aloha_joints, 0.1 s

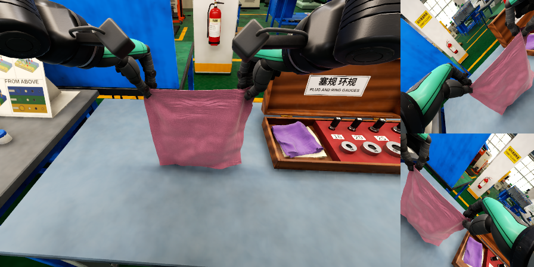R joints 130 53 -102 131 66 -64 69, 472 -68 249, 24 8 -97, 92 30 26, 0, tips 16 44 122, 24 53 125, 6 52 123, -11 43 56, -22 42 51. L joints 91 67 -61 133 65 -73 49, 474 144 249, 24 -7 -97, -92 30 -25, 0, tips 15 -42 126, 24 -51 126, 9 -51 127, -10 -43 56, -22 -42 51. Torso joints 229. Base. Head 4 36. Camera 149 6 443, 72 6 -70, 7 -100 -1
[1.590, 1.164, -1.067, 2.320, 1.129, -1.281, 0.858, 0.00, 0.015, -0.042, 0.126, 0.024, -0.051, 0.126, 0.009, -0.051, 0.127, -0.010, -0.043, 0.056, -0.022, -0.042, 0.051, 2.274, 0.933, -1.774, 2.279, 1.160, -1.115, 1.203, 0.00, 0.016, 0.044, 0.122, 0.024, 0.053, 0.125, 0.006, 0.052, 0.123, -0.011, 0.043, 0.056, -0.022, 0.042, 0.051, 0.229, 0.000, 0.000, 0.000, 0.071, 0.627]

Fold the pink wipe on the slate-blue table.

[1.557, 1.136, -1.094, 2.268, 1.075, -1.240, 0.838, 0.00, 0.017, -0.065, 0.117, 0.021, -0.042, 0.122, 0.006, -0.039, 0.121, -0.010, -0.043, 0.056, -0.021, -0.041, 0.051, 2.236, 0.912, -1.802, 2.230, 1.111, -1.075, 1.197, 0.00, 0.017, 0.055, 0.118, 0.022, 0.047, 0.122, 0.006, 0.048, 0.121, -0.011, 0.043, 0.055, -0.021, 0.041, 0.051, 0.229, 0.000, 0.000, 0.000, 0.070, 0.627]
